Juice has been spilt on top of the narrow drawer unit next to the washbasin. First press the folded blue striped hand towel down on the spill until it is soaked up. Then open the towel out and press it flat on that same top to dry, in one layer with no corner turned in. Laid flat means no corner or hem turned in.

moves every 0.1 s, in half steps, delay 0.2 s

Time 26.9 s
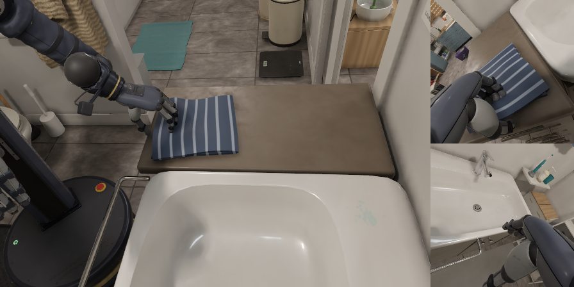C548 R416583320500600500561500421096t515488623i521606624m504606625r487607622l472604602e330536307 L448641394509600500400509498043t515481625i521424625m504423625r488424622l472421610e396637460

Lt500496500i500505500r500505500l500504500
Lt500496500i500506500m500505500r500505500l500504500
Lt500496500i500506500m500505500r500505500l500504500
Lt500495500i500507500m500505500r500505500l500505500
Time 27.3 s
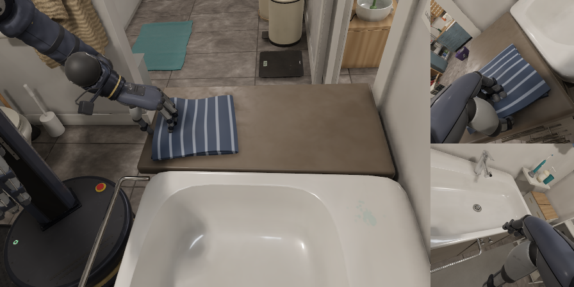C548 R416583320500600500561500421096t515488623i521606624m504606625r487607622l472604602e330536307 L449641394509600500400509498035t515477625i521426626m504426625r488430622l472425610e397637460

Lt500495500i500508500m500506500r500505500l501505500
Lt500494499i500509499m500501499r500506500l501506500
Lt500493500i500504499r500506500l500506500
Lt500492498i499509498m500503499r500502499l500504500
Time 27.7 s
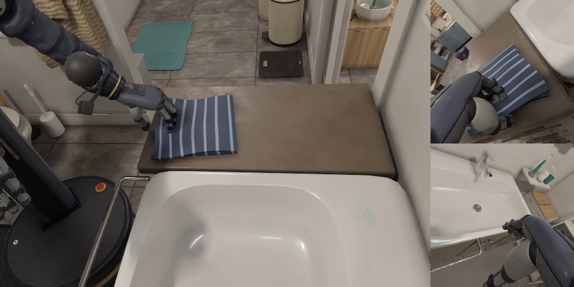C548 R416583320500600500561500421096t515488623i521606624m504606625r487607622l472604602e329536307 L449641394509600500400509498030t515474625i521429627m504428626r488435622l472431610e397637460

L500510500t502479494i499516496m500507499
L500510500t504466486i499524493m501511497
L502512499501500504500t504464484i499526492m501511497
Lr500501500
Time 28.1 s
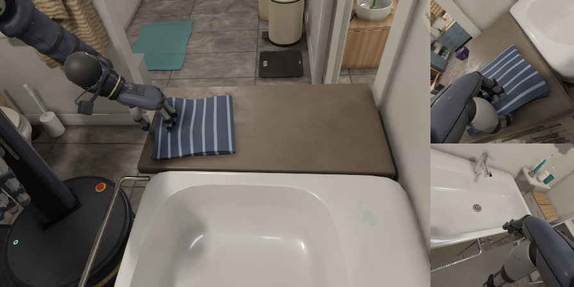C548 R416583320500600500561500421096t515488623i521606624m504606625r487607622l472604602e329536307 L448641394509600499400509498026t515471625i521430626m504430625r488438621l472436610e397637460

Lt502480490m500506499l500501500
L500516500i499519493r500502500
Lt502481490m500507499l500502500
Lt502480490i499520493r500502500
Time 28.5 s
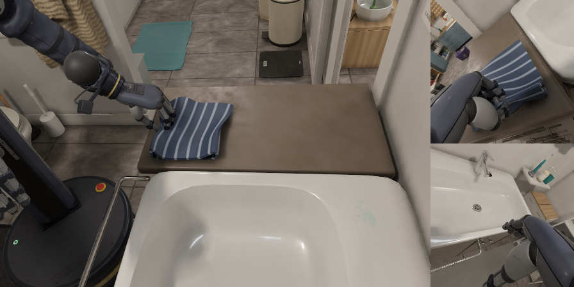C548 R416583320500600500561500421096t515488623i521606624m504606625r487607622l472604602e330536307 L449640394509600500400509498004t518455620i521437625m505435623r488439621l472437610e397637459

Lm500508499
Lm500508498l500501500
Lt502480489i499521492
Lt502479489m500509498r500501500l500501500
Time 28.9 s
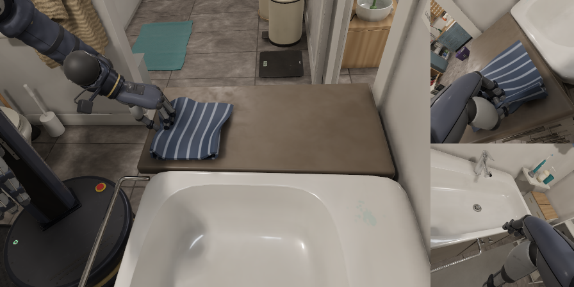C548 R416583320500600500561500421096t515488623i521606624m504606625r487607622l472604602e330536307 L449640394509600500400509498004t517455620i521437625m504435624r488441621l472439610e397637459

L507502502
L510498503501502508500
L516488503500504511500i500522492r500501500l500501500
L525470504500506511500t502480489m501506498r500502500l500502500
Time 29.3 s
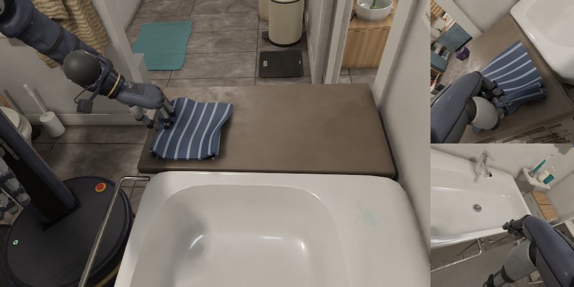C548 R416583320500600500561500421096t515488623i521606624m504606625r487607622l472604602e330536307 L449639394508600500400508498001t517453620i520437625m504438624r488442621l472440610e398637459

L529460502502506510500t502479489i501523492
L526462501502506510500e562468490
L520476501t502478488m500506497r500501500l500501500e562458513
L511492500501502504500t501478488i496523491m500505498r500501500l500501500e536472512
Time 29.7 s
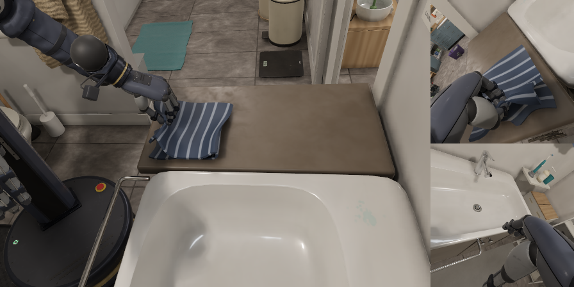C548 R417583320500600500561500421096t515488623i521606624m504606625r487607622l472604602e330536307 L453633395501600500400501502000t518454620i520438626m504440624r488443621l472441610e404636455

Le512492498
L502502499t501478488r500501500l500501500
Lt502478488i498524491m500504499
Lr500501500l500501500
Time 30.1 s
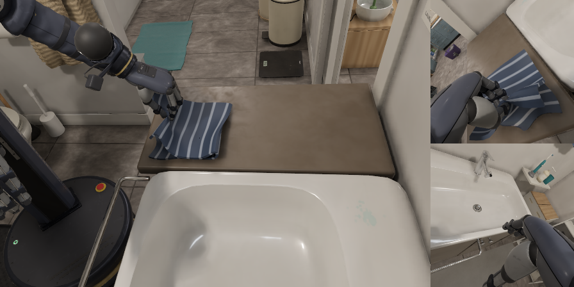C548 R417583320500600500561500421096t515488623i521606624m504606625r487607622l472604602e329536307 L455630395498600501400498504000t518453620i523438626m504443623r488444621l472442610e412630458

Li497525490m500505498
Lt501477487r500502500l500502500
Lm501505498
Lt501477487i490521491
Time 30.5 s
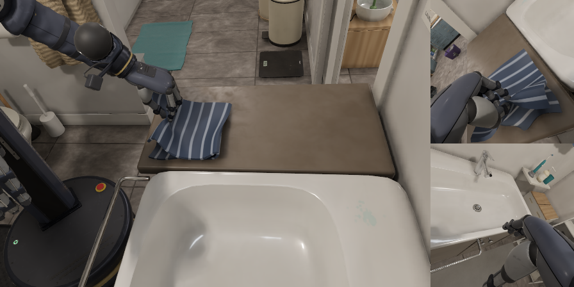C548 R417583320500600500561500421096t515488623i521606624m504606625r487607622l472604602e329536307 L455630395498600501400498504000t519453620i528439626m504443623r488445621l472443610e412630458

hold
hold
Li491522491
hold
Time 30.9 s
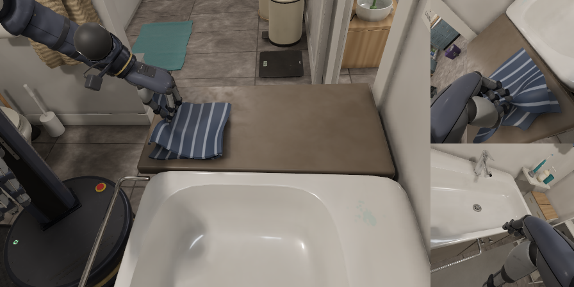C548 R416583320500600500561500421096t515488623i521606624m504606625r487607622l472604602e329536307 L454630395498600501400498504000t518452620i529440626m504443623r488447621l472445610e412630458

L504504501
L513490500i494524490e526482501
L525472497499502498500i495525490e552458509
L539454496e567442508
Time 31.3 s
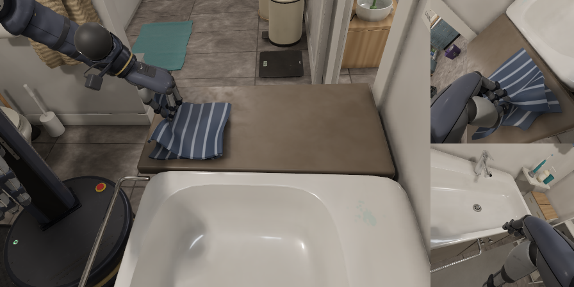C548 R417583320500600500561500421096t515488623i521606624m504606625r487607622l472604602e329536307 L455630395498600500400498504000t517452620i525438627m504444623r488447621l472445610e412630458

L550444497500504500500i501527489e568436499
L562440494500504500500t501477487m500506498e568424501
L570440494500504500500e567410509
L580446492499504498500e561402516
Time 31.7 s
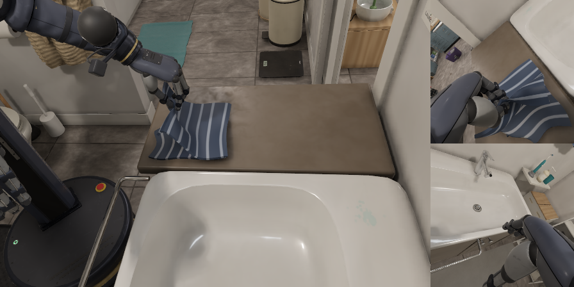C548 R417583320500600500561500421096t515488623i521606624m504606625r487607622l472604602e329536307 L462620394499600500400499506000t519452620i523437627m504443624r488447621l472445610e423619460

L586454492497506499500t500476487r500501500e549406516
L592466494l501501500e535432498
L595474493499504498500e526464478
L598486490499504496500m501506497
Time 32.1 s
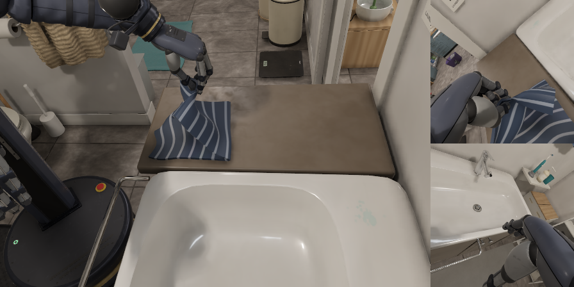C548 R417583320500600500561500421096t515488623i521606624m504606625r487607622l472604602e329536307 L475609393499600501400499508000t520452620i526438627m504444624r488447621l472445610e436599464

L600496487498504494500
L600506487498504490500
L597512486498502484500
L595520487497502480500e501512474
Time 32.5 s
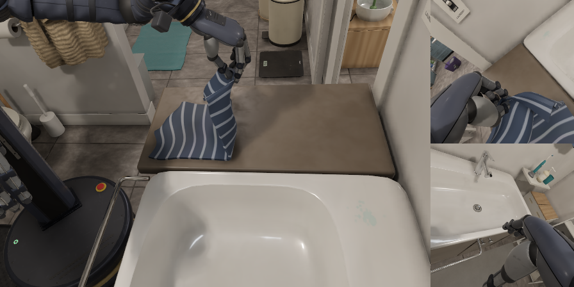C548 R417583320500600500561500421096t515488623i521606624m504606625r487607622l472604602e329537306 L496603393500600500401500511000t520452621i526438627m504443624r488448621l473446610e441594457

L593528487497500480500
L591540486499500479500
L587550487498500477500
L582560491496500478500
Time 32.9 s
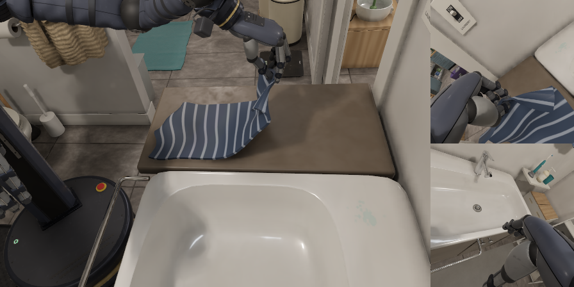C548 R417583320500600500561500421096t515488623i521606624m504606625r487607622l472604602e328537305 L519606391512599498401512512000t520452620i527438627m504443624r488448621l473446610e442595449

L576568493497500480500
L569576496497500480500
L559580498497500480500
L547576500498502484500m500507497
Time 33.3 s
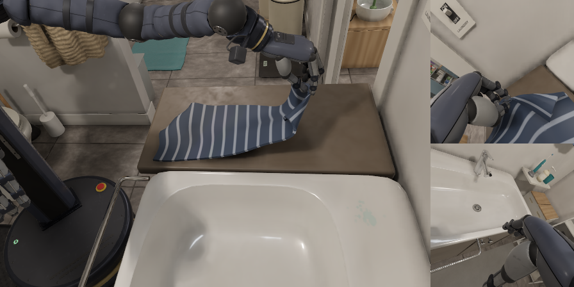C548 R416583319500600500561500421096t515488623i521606624m504606625r487607622l472604602e328537306 L534615389524597497404525512000t520451620i527438627m504443624r488448621l473446610e442598443

L538568499499502485500
L530552500498500488500
L521538499499500492500
L513522502
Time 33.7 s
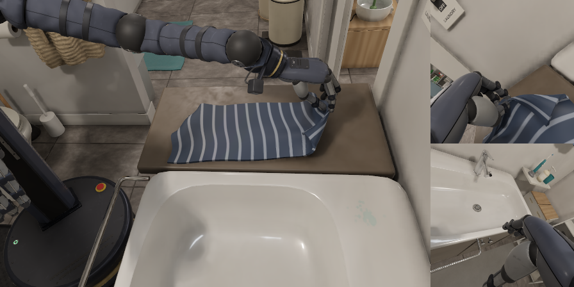C548 R416583319500600500561500421096t515488623i521606624m504606625r487607622l472604602e329536307 L547630389537593495408538512000t520451620i527438627m504443624r488448621l473446610e440602439

hold
hold
L506506498
hold
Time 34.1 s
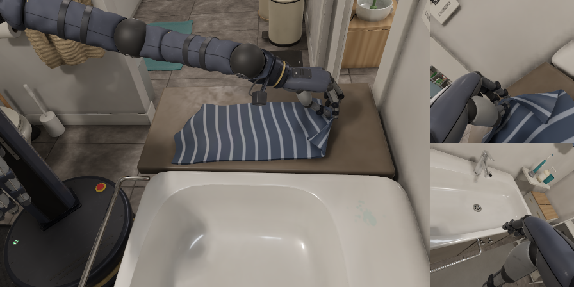C548 R417583320500600500561500421096t515488623i521606624m504606625r487607622l472604602e329536307 L549635389541591495409541511000t520451620i527438627m504443624r488448621l473446610e440603437

hold
L507504495t499480489i493524490m500505497r500498501l499498500
Lt497499499i494510496m500494500r499489502l498488502
L509504497t496527505i498489499m500479502r500477502l498475502
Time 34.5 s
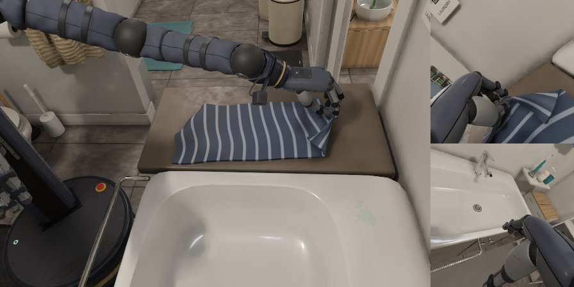C548 R417583320500600500561500421096t515488623i521606624m504606625r487607622l472604602e329536307 L549635389541591495409541511000t520451620i527438627m504443624r488448621l473446610e440603436

L510502498t497540504i498478498m501473501r500468499l500473500
L510502498t498544503i499474499m500478501l501482499
L510502498t499524500i499484499m500488500l502488497
L512496498t500508500
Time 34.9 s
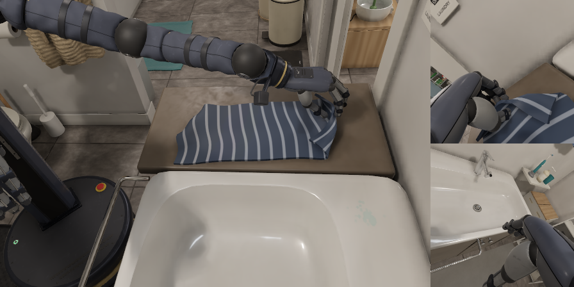C548 R417583320500600500561500421096t515488623i521606624m504606625r487607622l472604602e329536306 L550635389541591495410541512028t516471624i522429626m504425626r487427623l471424612e440602435

L515486499i500501500r500499500
L511474500t500498500i500501500l500498500
L501468502
L479474506499500498500
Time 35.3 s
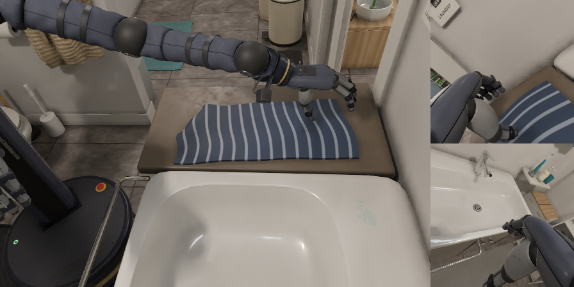C548 R416583320500600500561500421096t515488623i521606624m504606625r487607622l472604602e329536307 L551632388541591495410541512065t515494625i521413625m504414626r487413621l472412609e441601434

L454490508500500494500
L446500509500500494500
L448504508498500494500e479520565
L458504507499500496500
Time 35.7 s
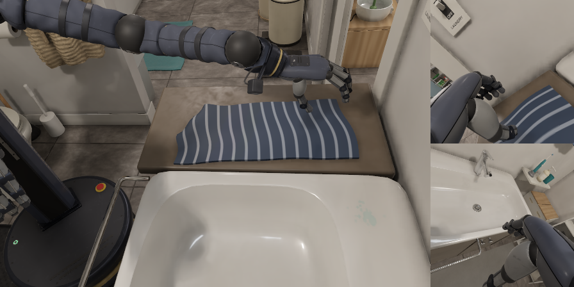C548 R416583319500600500561500421096t515488623i521606624m504606625r487607622l472604602e329536307 L546626389543590495411543512063t515493624i521414625m504414626r487413621l472411609e440603442

L469506503499500498500
L485504499499500498500
hold
hold
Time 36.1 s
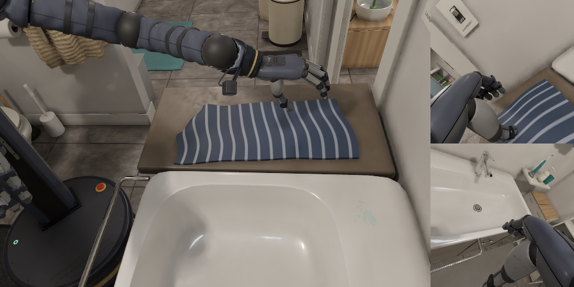C548 R417583320500600500561500421096t515488623i521606624m504606625r487607622l472604602e329536307 L537626391546589494412547511063t515493624i521414625m504414626r487413621l472411609e436606452

hold
hold
hold
L502504495
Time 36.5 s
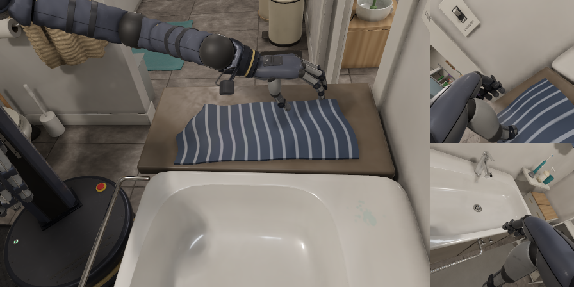C548 R417583321500600500561500421096t515488623i521606624m504606625r487607622l472604602e328537306 L536626391547588494413547511063t515493624i521414625m504414626r487413621l472411609e436607452

L502506495
L502506495
hold
hold
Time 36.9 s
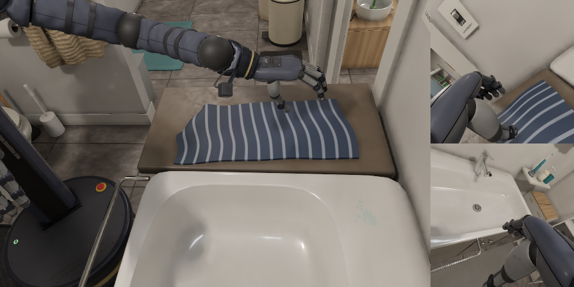C548 R416583319500600500561500421096t515488623i521606624m504606625r487607622l472604602e328537306 L535625389547588494413547511063t515493624i521414625m504414626r487413621l472411609e436607451

hold
L490506508499502503500
L473506512499504504500
L453504517502508506500
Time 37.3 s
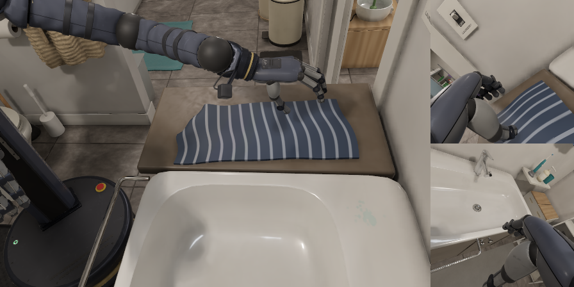C548 R416583319500600500561500421096t515488623i521606624m504606625r487607622l472604602e329536307 L535625389547588494413547511063t515493624i521414625m504414626r487413621l472411609e436607452

L439504518503510508500
L426504519502512510500
L416506520502512510500e480466580
L408506521503514509500e478458580
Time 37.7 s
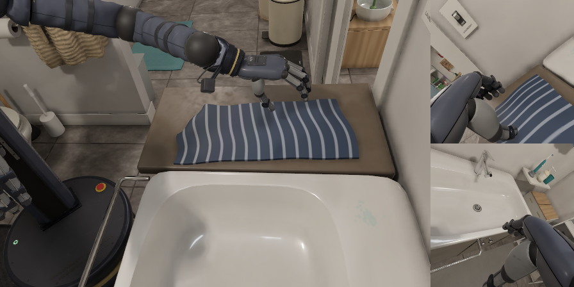C548 R417583320500600500561500421096t515488623i521606624m504606625r487607622l472604602e329536307 L527625391544589493412545515063t515493624i521414625m504414626r487413621l472411609e433606462

L404504518504516511500e472460576
L404502516502516512500
L405504513502514512500
L412508509504512511500
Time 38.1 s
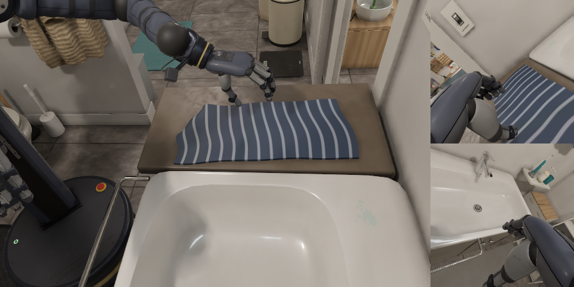C548 R417583321500600500561500421096t515488623i521606624m504606625r487607622l472604602e329537306 L505626398537592490411538525063t515493624i521414625m504414626r487413621l472411609e428599479

L423514511505510509500
L440522511502506506500
L457528509
L472526506
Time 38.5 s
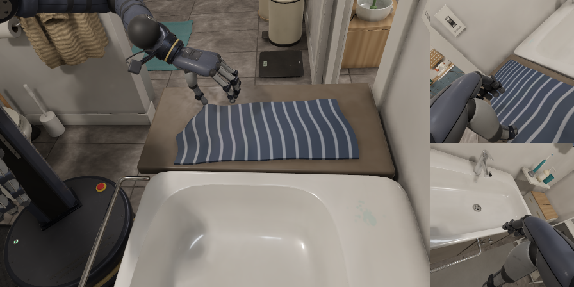C548 R416583319500600500561500421096t515488623i521606624m504606625r487607622l472604602e328537305 L485627400529595489412532534063t515493624i521414625m504414626r487413621l472411609e420599488

L484520504
L494512500
hold
L502504495
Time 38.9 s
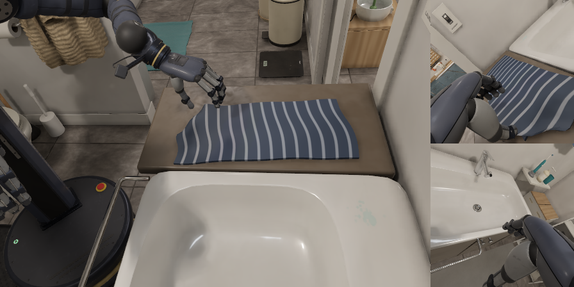C548 R417583320500600500561500421096t515488623i521606624m504606625r487607622l472604602e328537306 L478631402528595488411531535063t515493624i521414625m504414626r487413621l472411609e414603491

hold
hold
L502512499
L502518499
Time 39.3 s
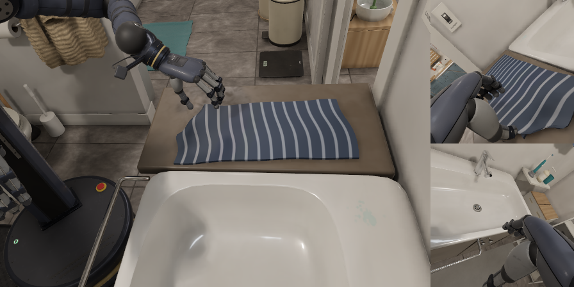C548 R417583320500600500561500421096t515488623i521606624m504606625r487607622l472604602e328537305 L477631402528595488411531535063t515493624i521414625m504414626r487413621l472411609e414603490

L502522499
L502522499
L501522497
L501522497
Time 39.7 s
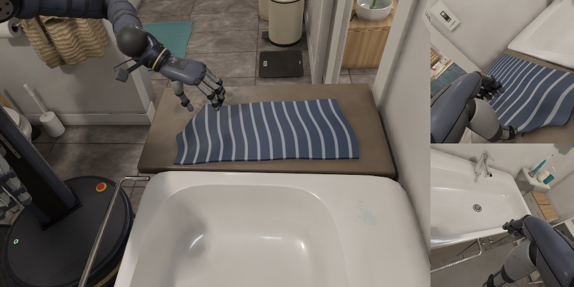C548 R417583320500600500561500421096t515488623i521606624m504606625r487607622l472604602e328537305 L477634403528595488411530535063t515493624i521414625m504414626r487413621l472411609e413604490

L505518496
L510514492e499496504
L511510490e503494503
L511510490e499500503
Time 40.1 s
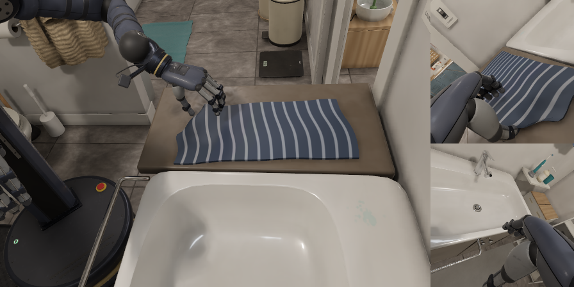C548 R417583320500600500561500421096t515488623i521606624m504606625r487607622l472604602e328537305 L477637403528595488411530535064t515493624i521414625m504414626r487413621l472411609e411606490

L508510493
L503512497
hold
Lt501500500
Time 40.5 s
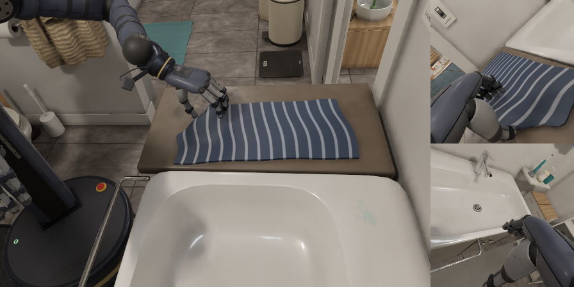C548 R417583320500600500561500421096t515488623i521606624m504606625r487607622l472604602e328537305 L479638401528595488411530535064t514493624i521414625m504414626r487413621l472411609e414605489

hold
hold
L501510502
L496510506
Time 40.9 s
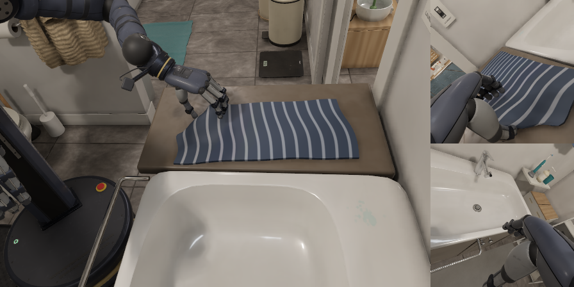C548 R417583320500600500561500421096t515488623i521606624m504606625r487607622l472604602e328537305 L479639401528595488411530535063t514492624i521414625m504414626r487413621l472411609e413606489

L489510510
L484508514t500503500
L483506517t500503500
L481504518
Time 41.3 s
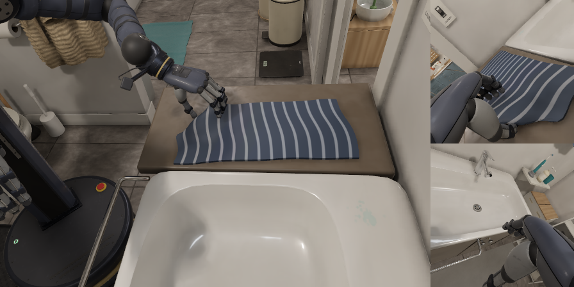C548 R417583320500600500561500421096t515488623i521606624m504606625r487607622l472604602e328537305 L478639403528595488411530535062t516491624i521414625m504414626r487413621l472411609e412606490

L479504518t500501500
L479504518
L481504518t499500500
L481504518
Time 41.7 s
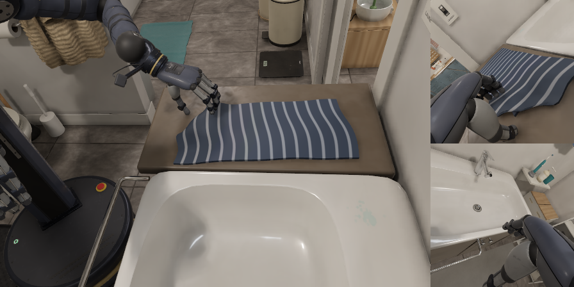C548 R417583320500600500561500421096t515488623i521606624m504606625r487607622l472604602e328537305 L473639407528595488411531535064t516493624i521414625m504414626r487413621l472411609e406607494

L483504517
L484504514
L487504511e471492519
L490502508
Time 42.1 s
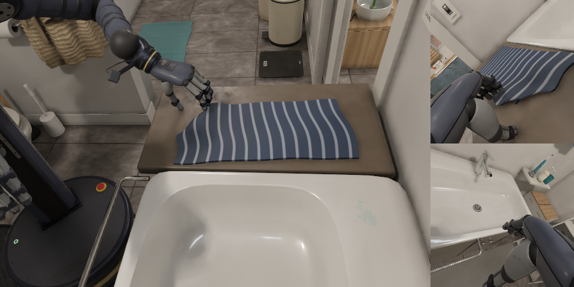C548 R417583320500600500561500421096t515488623i521606624m504606625r487607622l472604602e328537305 L469639411528595488411531535064t515493624i521414625m504414626r487413621l472411609e399607497

L497494503500498500500
L499482498499496498500
L504468492501494496500
L509462488500492494500
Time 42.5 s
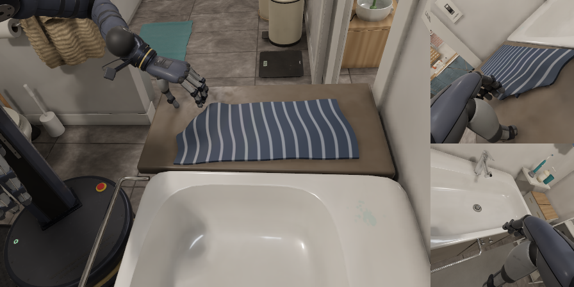C548 R417583320500600500561500421096t515488623i521606624m504606625r487607622l472604602e328537305 L466639414528595488411531534064t515493624i521414625m504414626r487413621l472411609e396606499

L517466477498490494500
L523478468498490494500
L524486468501492496500e534502481
L518492474501494496500e525496487
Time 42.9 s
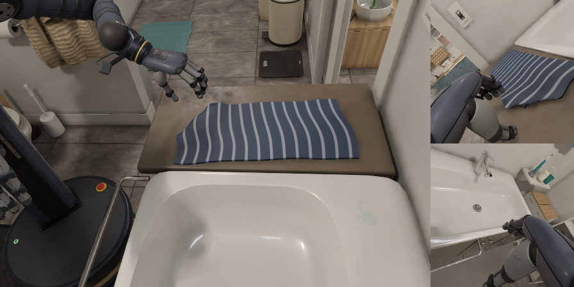C548 R417583320500600500561500421096t515488623i521606624m504606625r487607622l472604602e328537305 L467631412532594489411534530064t515493624i521414625m504414626r487413621l472411609e401607496

L512496485
hold
hold
hold
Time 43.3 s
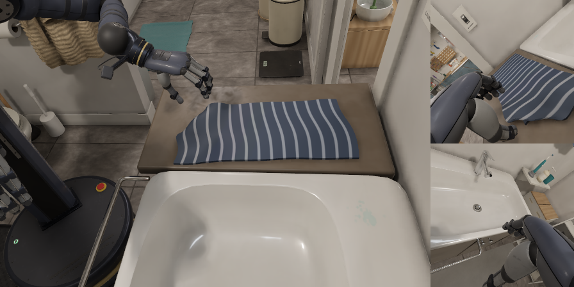C548 R417583320500600500561500421096t515488623i521606624m504606625r487607622l472604602e328537305 L472628406536593491411537525064t515493624i521414625m504414626r487413621l472411609e408607492

hold
hold
L502504499
L501506502
